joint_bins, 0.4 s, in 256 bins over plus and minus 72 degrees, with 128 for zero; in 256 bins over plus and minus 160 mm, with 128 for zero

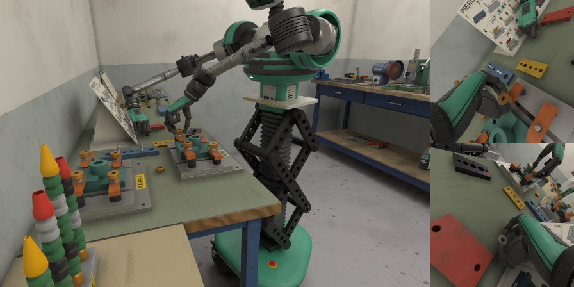R joints 60 50 -74 48 118 -80 -109, 482 -364 -5, 0 1 -100, -12 99 1, 11, tips 17 29 106, 18 64 107, 6 45 62, -10 43 56, -22 42 51. L joints 97 27 -115 107 54 -43 60, 447 -36 100, 0 1 -100, -77 64 1, 22, tips 16 -26 124, 24 -63 125, 6 -63 125, -10 -41 57, -22 -41 52. Torso joints 346. Base. Camera 846 840 381, -51 -79 -33, -84 54 -1

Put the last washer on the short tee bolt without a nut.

128 129 128 129 128 128 129 0 128 128 128 128 128 128 128 128 128 128 128 128 128 128 128 131 129 125 114 194 149 27 21 128 128 128 128 128 128 128 128 128 127 127 127 128 128 128 127 128 128 128
